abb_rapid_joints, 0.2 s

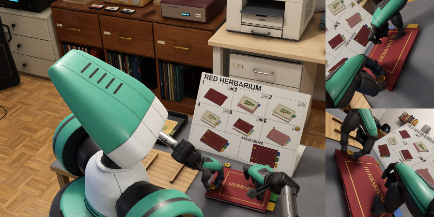R joints 67 31 -76 81 108 -39 -54, 535 36 26, 7 33 -94, 18 92 34, 30, tips 16 16 107, 16 78 108, 6 44 75, -10 40 66, -22 39 60. L joints 79 54 -95 131 31 -76 85, 425 113 35, -1 0 -100, -100 1 1, 15, tips 15 -31 124, 24 -61 126, 6 -62 125, -10 -40 65, -22 -40 59. Torso joints 236. Base. Camera -260 -784 1131, 41 72 -56, 84 -53 -7
T_ROB_R: MoveAbsJ [67.0,31.4,-75.8,80.7,108.1,-39.3,-54.4], vmax, fine, tool0;
T_ROB_R: g_MoveTo 29.7;
T_ROB_R: Set_thumb [15.8,16.0,106.8];
T_ROB_R: Set_index [16.0,77.8,107.8];
T_ROB_R: Set_middle [6.2,43.7,74.5];
T_ROB_R: Set_ring [-9.6,40.4,66.2];
T_ROB_R: Set_little [-21.5,39.1,59.7];
T_ROB_L: MoveAbsJ [78.6,54.1,-95.1,130.6,31.1,-76.4,85.0], vmax, fine, tool0;
T_ROB_L: g_MoveTo 15.1;
T_ROB_L: Set_thumb [15.5,-31.3,124.4];
T_ROB_L: Set_index [24.2,-61.2,125.6];
T_ROB_L: Set_middle [6.1,-61.5,125.1];
T_ROB_L: Set_ring [-9.7,-40.4,65.4];
T_ROB_L: Set_little [-21.6,-39.5,59.0];
Set_torso [236.0];
Set_base [0.0,0.0,0.0];

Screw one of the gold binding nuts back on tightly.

T_ROB_R: MoveAbsJ [66.0,31.3,-75.2,80.2,109.0,-39.2,-55.9], vmax, fine, tool0;
T_ROB_R: g_MoveTo 29.9;
T_ROB_R: Set_thumb [16.8,15.0,106.4];
T_ROB_R: Set_index [16.0,77.7,107.9];
T_ROB_R: Set_middle [6.2,43.7,74.6];
T_ROB_R: Set_ring [-9.6,40.4,66.3];
T_ROB_R: Set_little [-21.4,39.1,59.9];
T_ROB_L: MoveAbsJ [82.3,62.0,-97.9,129.2,41.0,-52.9,54.3], vmax, fine, tool0;
T_ROB_L: g_MoveTo 0.1;
T_ROB_L: Set_thumb [17.4,-49.8,117.6];
T_ROB_L: Set_index [22.2,-50.5,121.8];
T_ROB_L: Set_middle [5.4,-52.9,121.4];
T_ROB_L: Set_ring [-9.7,-40.4,62.9];
T_ROB_L: Set_little [-21.1,-39.5,56.5];
